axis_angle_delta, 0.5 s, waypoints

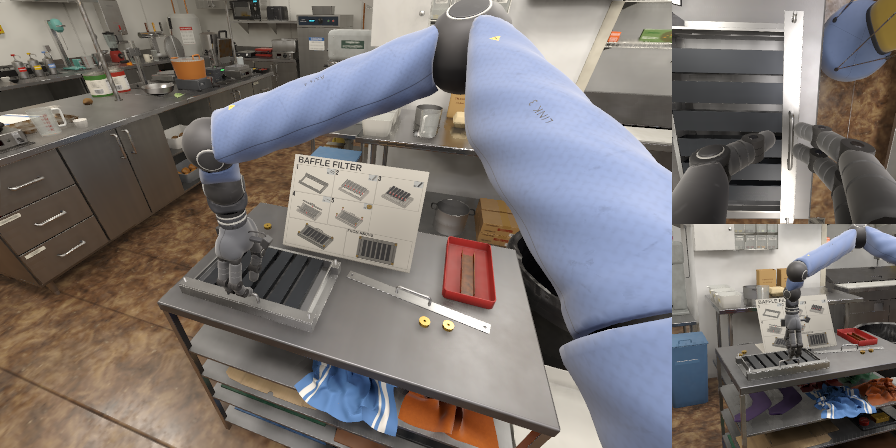R 678 122 98, -1 0 -100, -87 50 0, 23, tips 0 -23 177, 15 22 179, -15 22 179. Head -9 35. Camera 144 -14 634, 80 -12 -58, -15 -99 0

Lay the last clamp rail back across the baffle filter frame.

position: -1.7 -19.2 0.1; rotation: -0.06 0.07 -1.00 3.6; gripper: 2.3; thumb: 0.0 0.0 0.0; index: 0.0 0.1 0.0; middle: 0.0 0.0 0.0
